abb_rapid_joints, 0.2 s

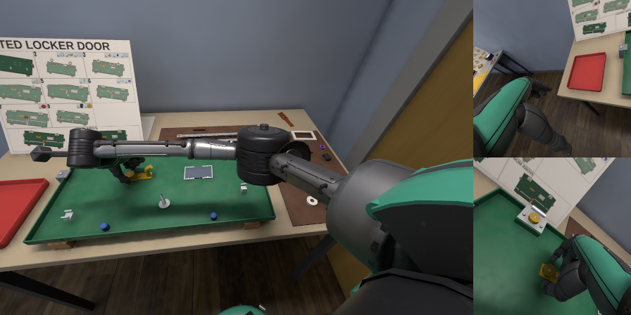R joints 74 6 -80 72 29 -88 88, 586 32 49, 1 -1 -100, 92 -40 1, 23, tips 13 20 124, 15 75 125, 7 42 70, -10 40 62, -22 39 55. L joints 70 106 -49 131 78 -73 51, 399 399 260, 1 -1 -100, -94 -34 -1, 96, tips 15 12 123, 21 -106 124, 4 -106 125, -13 -107 122, -28 -104 102. Torso joints 266. Base. Head -30 40. Camera 118 -42 498, 60 -38 -70, -49 -87 5
T_ROB_R: MoveAbsJ [73.6,5.8,-79.8,71.6,28.8,-88.5,87.9], vmax, fine, tool0;
T_ROB_R: g_MoveTo 23.5;
T_ROB_R: Set_thumb [13.0,20.2,124.1];
T_ROB_R: Set_index [15.0,74.9,125.1];
T_ROB_R: Set_middle [6.7,42.4,70.2];
T_ROB_R: Set_ring [-9.8,40.5,61.7];
T_ROB_R: Set_little [-21.7,38.9,55.4];
T_ROB_L: MoveAbsJ [70.1,105.8,-49.0,130.8,77.6,-72.7,51.3], vmax, fine, tool0;
T_ROB_L: g_MoveTo 96.0;
T_ROB_L: Set_thumb [15.1,12.0,123.1];
T_ROB_L: Set_index [21.1,-105.7,124.2];
T_ROB_L: Set_middle [4.0,-106.2,125.3];
T_ROB_L: Set_ring [-12.5,-106.9,121.5];
T_ROB_L: Set_little [-28.1,-104.4,102.2];
Set_torso [266.1];
Set_base [0.0,0.0,0.0];
Set_head [-29.7,39.6];

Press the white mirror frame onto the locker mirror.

T_ROB_R: MoveAbsJ [73.6,5.8,-79.7,71.6,28.9,-88.5,87.9], vmax, fine, tool0;
T_ROB_R: g_MoveTo 23.1;
T_ROB_R: Set_thumb [14.1,19.9,123.9];
T_ROB_R: Set_index [15.2,73.1,125.2];
T_ROB_R: Set_middle [5.7,43.4,73.1];
T_ROB_R: Set_ring [-9.8,40.5,63.6];
T_ROB_R: Set_little [-20.7,38.9,57.7];
Set_base [0.1,0.0,0.0];
Set_head [-29.6,39.6];
